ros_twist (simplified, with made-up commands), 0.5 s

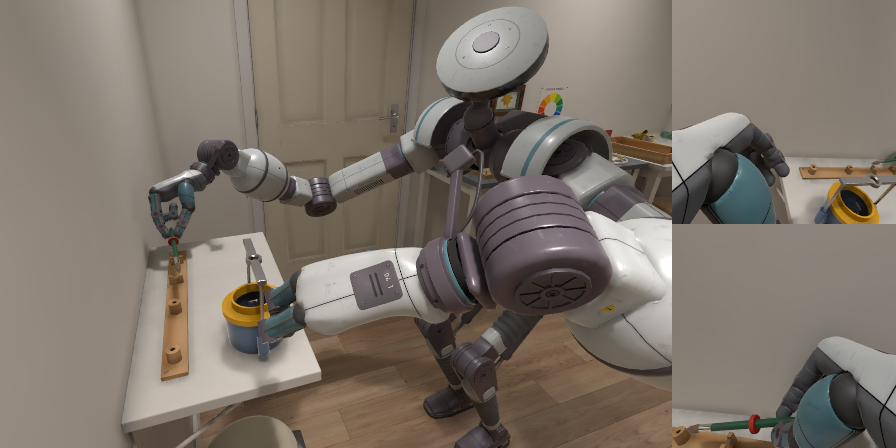R 924 -104 961, 11 72 -69, 99 -5 10, 0, tips 21 47 153, 24 71 155, 9 56 79. L 756 429 1071, 1 -71 -71, -100 -2 0, 60, tips 21 -18 153, 30 -98 154, 5 -98 155. Base. Camera 878 785 1352, -34 -84 -42, -93 38 1

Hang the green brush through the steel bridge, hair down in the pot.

right_twist: {linear: {x: 0.005, y: 0.020, z: 0.088}, angular: {x: -0.25, y: -0.10, z: 0.10}}
right_gripper: {position: 0.000}
right_thumb: {thumb_x: 0.000, thumb_y: 0.000, thumb_z: 0.000}
right_index: {index_x: 0.000, index_y: 0.000, index_z: 0.000}
right_middle: {middle_x: 0.000, middle_y: 0.000, middle_z: 0.000}
left_twist: {linear: {x: 0.000, y: 0.000, z: 0.000}, angular: {x: 0.00, y: 0.00, z: 0.00}}
left_gripper: {position: 0.060}
left_thumb: {thumb_x: 0.000, thumb_y: 0.000, thumb_z: 0.000}
left_index: {index_x: 0.000, index_y: 0.000, index_z: 0.000}
left_middle: {middle_x: 0.000, middle_y: 0.000, middle_z: 0.000}
cmd_vel: {linear: {x: 0.000, y: 0.000}, angular: {z: 0.000}}
